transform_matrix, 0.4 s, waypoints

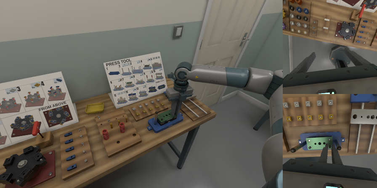R 540 -415 888, 0 0 -100, -11 -99 0, 15. L 391 401 1125, 0 0 -100, 41 -91 0, 128. Base. Camera 134 -34 1420, 73 -31 -61, -39 -92 0
right matrix: 0.994 -0.106 -0.003 0.540 -0.106 -0.994 -0.001 -0.415 -0.003 0.001 -1.000 0.888; gripper: 0.015
left matrix: 0.912 0.409 -0.004 0.391 0.409 -0.912 0.001 0.401 -0.004 -0.002 -1.000 1.125; gripper: 0.128
base: 0.000 0.000 0.000

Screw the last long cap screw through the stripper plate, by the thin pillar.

right matrix: 0.914 0.406 -0.002 0.541 0.406 -0.914 -0.002 -0.415 -0.003 0.001 -1.000 0.884
left matrix: 0.912 0.409 -0.004 0.391 0.409 -0.912 0.001 0.401 -0.003 -0.003 -1.000 1.126
